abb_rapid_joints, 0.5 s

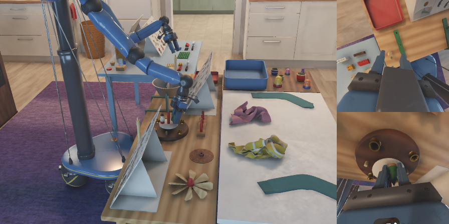R joints 38 41 37 -13 -90 131, 467 -578 70, -29 -6 -95, 22 -98 0, 26. L joints 8 19 96 21 -99 -49, 600 207 199, 30 -32 -90, -73 -68 0, 44. Torso joints 702. Base. Camera 236 -2195 999, 11 87 -47, 99 -14 -4
T_ROB_R: MoveAbsJ [37.6,41.2,37.4,-13.2,-90.1,130.9], vmax, fine, tool0;
T_ROB_R: g_MoveTo 25.8;
T_ROB_L: MoveAbsJ [8.0,19.2,95.6,21.5,-98.7,-48.7], vmax, fine, tool0;
T_ROB_L: g_MoveTo 43.6;
Set_torso [701.6];
Set_base [0.0,0.0,0.0];

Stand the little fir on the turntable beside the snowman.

T_ROB_R: MoveAbsJ [37.6,41.4,36.4,-13.2,-89.2,131.1], vmax, fine, tool0;
T_ROB_R: g_MoveTo 18.4;
Set_base [0.0,0.1,0.0];
